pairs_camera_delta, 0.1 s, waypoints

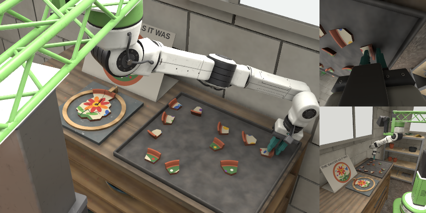R 421 156 1528, -30 70 65, 93 37 4, 22. Base. Camera 1970, 1 -77 -63

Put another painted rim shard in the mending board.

position x=+0 y=+2 z=+1 rotation rx=-0.4 ry=+0.1 rz=-0.2 grip=-22 | base forward=+0 left=+0 turn_left=+0.0
